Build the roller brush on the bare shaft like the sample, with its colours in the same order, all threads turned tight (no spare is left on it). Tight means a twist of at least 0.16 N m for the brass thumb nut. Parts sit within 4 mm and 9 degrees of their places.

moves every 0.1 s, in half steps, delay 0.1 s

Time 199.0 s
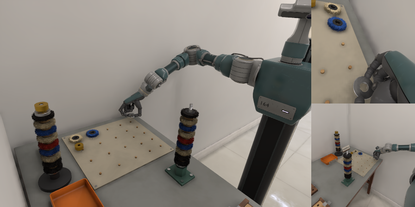C525 R477624469500597477400500501021t517521607i517571608m506544566r491540559l479540553e560554536

R535422451t500512496i501487495m500501498r499501498
R544426439t501513496i502486494r499501499l500501499e493506494
R548432432t501514495e482506489
R550436430r500502499e473502483
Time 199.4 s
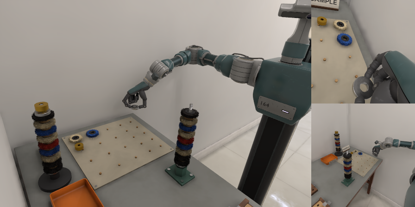C525 R484607459500597478400500501021t517521607i517571608m506545563r490541557l478541551e560554537

R550436430
R550436430500500500500
R551436428
R551436428
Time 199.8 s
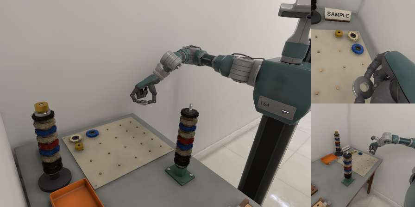C525 R494595446500597478400500501021t517522607i517571608m506545563r490543556l478542551e553554532

R551436428
R550436430
R550436430
R550436430
